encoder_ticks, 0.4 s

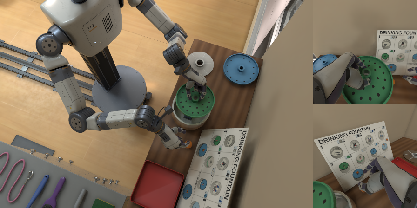R joints 53 22 -40 88 27 -68 82, 724 -92 172, 32 59 -75, 88 -47 0, 19, tips 16 23 124, 15 70 126, 6 43 74, -10 40 66, -22 39 60. L joints 48 13 -35 106 8 -97 88, 644 65 208, 39 -45 -81, -77 -64 -1, 16, tips 15 -24 124, 16 -66 126, 7 -45 63, -11 -43 56, -22 -42 51. Torso joints 705. Base. Camera 800 -304 1177, -26 22 -94, 73 69 -4
2649,2303,1596,3053,2354,1272,2980,19,16,23,124,15,70,126,6,43,74,-10,40,66,-22,39,60,2599,2192,1647,3251,2140,941,3053,16,15,-24,124,16,-66,126,7,-45,63,-11,-43,56,-22,-42,51,705,0,0,2048

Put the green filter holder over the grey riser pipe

2649,2304,1597,3053,2355,1271,2980,18,16,22,124,15,70,125,6,43,74,-10,40,65,-21,39,59,2545,2203,1634,3251,2127,999,3051,1,17,-41,120,18,-49,120,7,-45,63,-11,-43,56,-21,-42,51,705,0,0,2048
